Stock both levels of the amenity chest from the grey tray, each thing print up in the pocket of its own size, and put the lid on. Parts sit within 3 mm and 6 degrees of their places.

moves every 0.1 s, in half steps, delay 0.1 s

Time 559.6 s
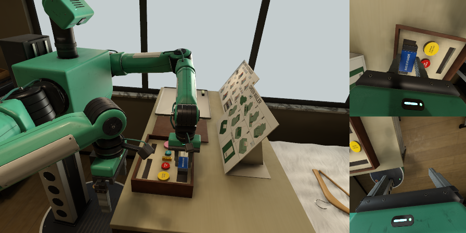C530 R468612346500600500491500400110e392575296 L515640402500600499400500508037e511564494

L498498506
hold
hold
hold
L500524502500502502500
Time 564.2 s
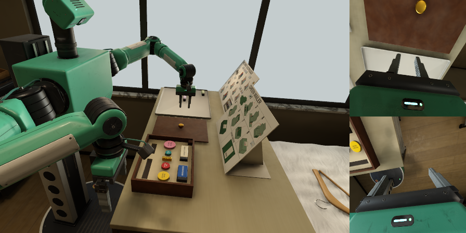C530 R468612346500600500491500400110e392575296 L521642532499600499400499508038e467570604

L505502610
L505502610
L505502610
L503502610
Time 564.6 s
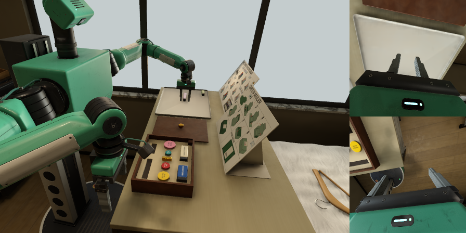C530 R468612346500600500491500400110e392575296 L523643559500600499400500508038e448577614

L503502610
L505504610
L505504608
L505506606
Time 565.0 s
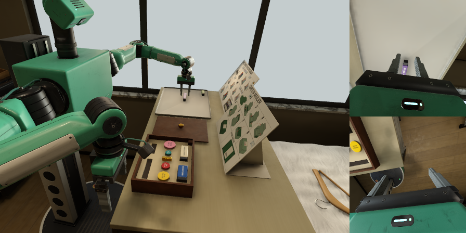C530 R468612346500600500491500400110e392575296 L524644580500600499400500508038e440580616

L502510596
L502512580
L501514556
L501516532
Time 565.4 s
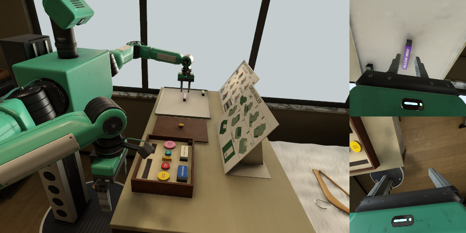C530 R468612346500600500491500400110e392575296 L525647600500600499400500508038e434582617

L498510514
L498500504500498498500
hold
L498498498
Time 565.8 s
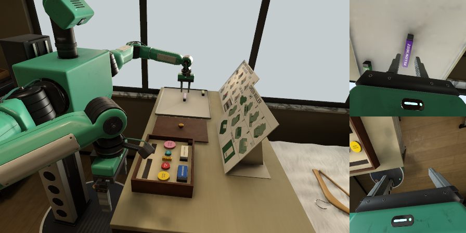C530 R468612346500600500491500400110e392575296 L525648602500600499400500507038e433582618

L500502498
L500522500
L500544500500500502500
L498546500
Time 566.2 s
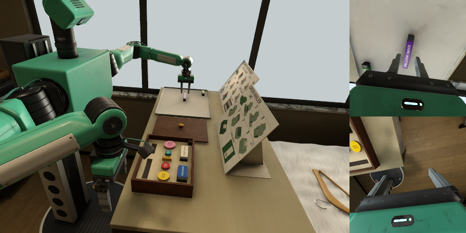C530 R468612346500600500491500400110e392575296 L525653602500600499400500507038e435582617

L500532500
L498516500
hold
hold
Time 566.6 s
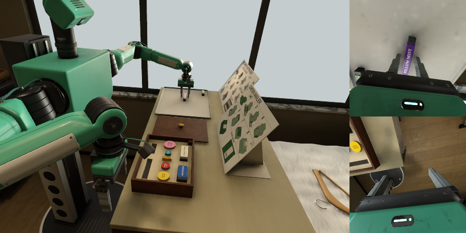C530 R468612346500600500491500400110e392575296 L525658602499600499400499507038e436581617

L498496500500500500476
hold
L498498500
hold
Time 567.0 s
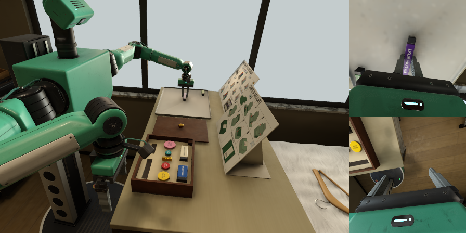C530 R468612346500600500491500400110e392575296 L525658602499600499400499507019e436581617

hold
L498500498500500498494
hold
L498500500500500500500
hold
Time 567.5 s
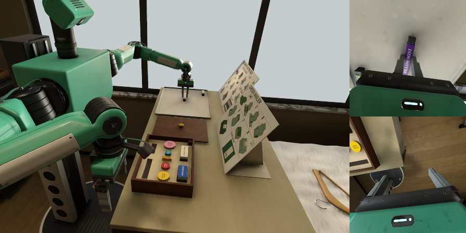C530 R468612346500600500491500400110e392575296 L525658602500600499400500507019e436582617

L498496500
L498474500
L496450494
L489436464
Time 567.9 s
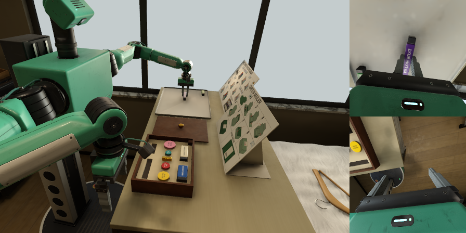C530 R468612346499600500491500400110e392575296 L525655602500600499400500507019e435582617

L482438430
L478454408
L476472399
L473484393
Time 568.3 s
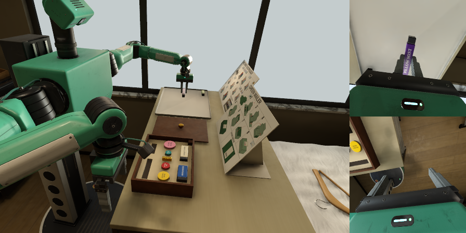C530 R468612346500600500491500400110e392575296 L521643584500600500400500507019e434581617

L473490393
L471492391
L471494391e542484489
Re500492502 L473494393e550478487
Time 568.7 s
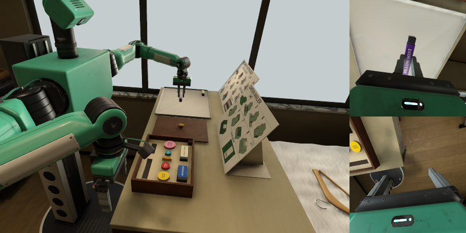C530 R468612346499600500491500400110e392575296 L515642561500600500400500507019e441579616

Re500504502 L473494395e558476481
L473494393e562474479
L473494393
L473494393500500500500
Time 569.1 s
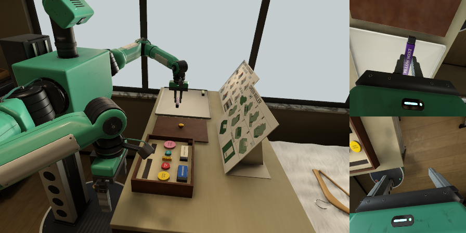C530 R468612346500600500491500400110e392575296 L510641538500600500400500507019e454574611

L473494395
L473494395
L473494393498502498500e589468440
L473494393e590466430
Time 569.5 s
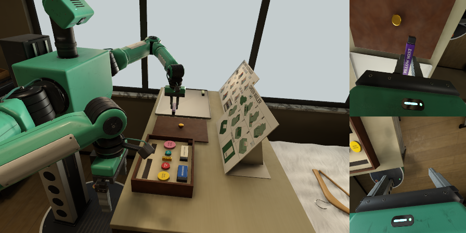C530 R468612346500600500491500400110e392575296 L505640515500600500400500508019e472568601

L473494395e590472418
L473494393e588476414
L473494393e584478404
L473494395500500500500e580480396
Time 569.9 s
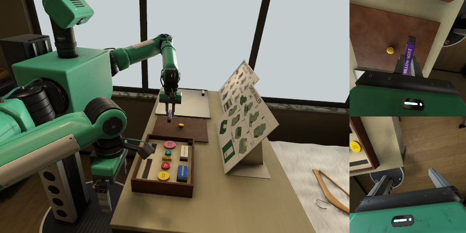C530 R468612346500600500491500400110e392575296 L499639492500600500400500508019e491562582

L473494395e572482394
L473494395e563484388
L475494395
L474494395
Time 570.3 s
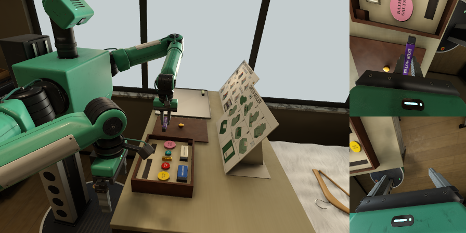C530 R468612346500600500491500400110e392576296 L494638469500600500400500508019e505558558

L473494395
L473494395e529492379
L473496395498502498500
L473496395
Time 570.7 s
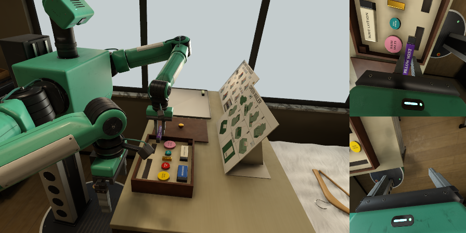C530 R468612346500600500491500400110e392576296 L489637448500600500400500508019e511557538

L473496395
L476496397
L476498399
L478502409e490506402
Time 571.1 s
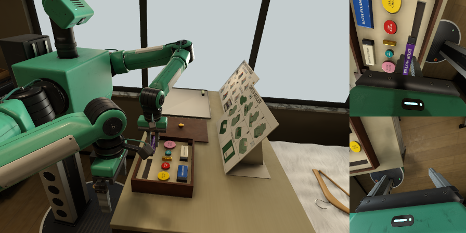C530 R468612346500600500491500400110e392575296 L483637422500600500400500509019e512558508

L480506422
L487510448
L491514470
L496508488
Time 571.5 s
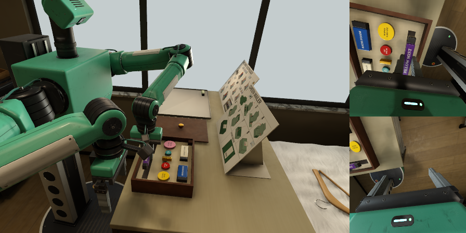C530 R468612346500600500491500400110e392575296 L480640410500600500400500509019e510560495

L498502498
hold
hold
L498524504
L498546504498500502500
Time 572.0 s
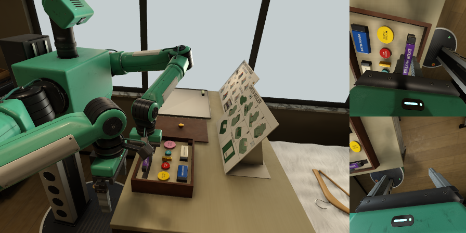C530 R468612346500600500491500400110e392575296 L480640409500600499400500509019e510562494

L498544504
L498530504
L498520502500500500500
L498512500
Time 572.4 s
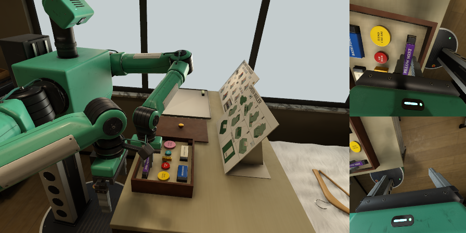C530 R468612346500600500491500400110e392575296 L479650409499600499400499509019e511567494

hold
hold
L498500504500500500510
L498500504500500500505
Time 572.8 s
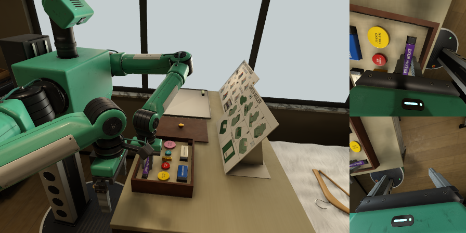C530 R468612346500600500491500400110e392575296 L480651409499600499400499509019e511567493

hold
hold
hold
hold
L498472502
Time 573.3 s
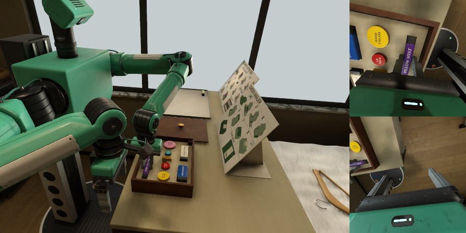C530 R468612346500600500491500400110e392575296 L479651409499600499400499509024e511567493

L502448508
L513444542
L526456579
L534472601
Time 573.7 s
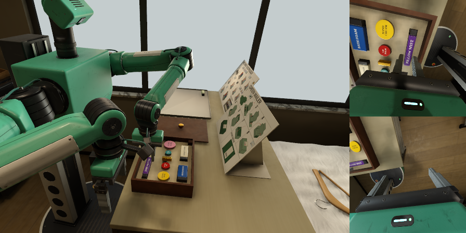C530 R468612346500600501491501400110e392575296 L483641417499600499400499509024e512561504

L539486607500500500516e507484610
L539496607e501490610
L539498607e495496614
L537500607e489504614
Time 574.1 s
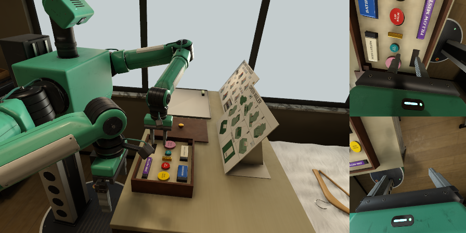C530 R468612346500600501491501400110e392575296 L491639440499600499400499509040e513559528

L537500609e481504614
L537502609e475506613
L539502607e467504611
L539500607
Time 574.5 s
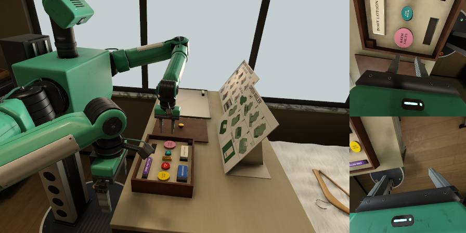C530 R468612346500600501491500400110e392575296 L500640463499600498400500509040e507560554

L537500607
L539500607
L539502607e444512591
L539502607e440510585
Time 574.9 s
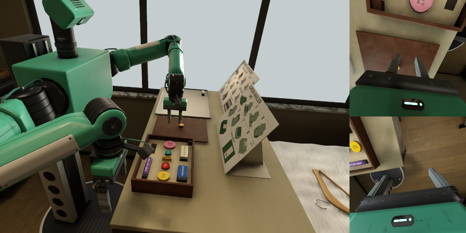C530 R468612346500600501491500400110e392576296 L508640486499600499400499509040e496562576

L539502607e436514584
L537502607e436518574
L537500605502498500500e438518566
L539502605e439518557
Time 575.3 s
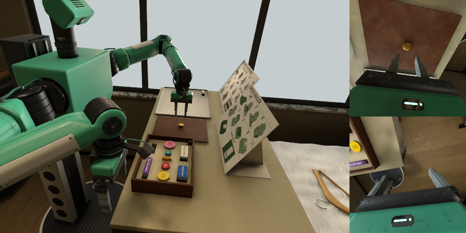C530 R468612346500600500491500400110e392575296 L517641509499600499400500509040e481566593

L539502605e441514549
L539500607
L539500607
L539502605
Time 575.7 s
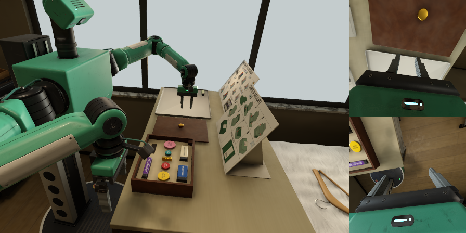C530 R468612346500600500491500400110e392576296 L525641529500600499400500508040e471569601

L539502607
L539500605
L539500607e472506515
L539500605e476504513
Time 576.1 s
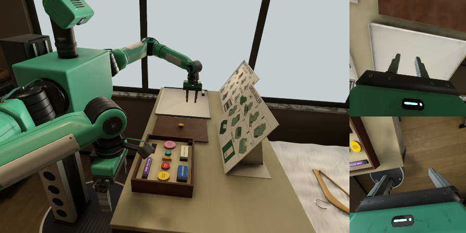C530 R468612346500600500491500400110e392576296 L534642554499600499400499508040e460573609

L539500605e484506508
L537502605e490502504
L539500605
L539500605
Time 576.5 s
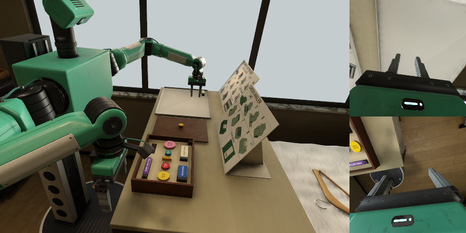C530 R468612346500600500491500400110e392576296 L543643577500600499400500508040e457574610

L539500605
L539500605
L539500605
L538502603
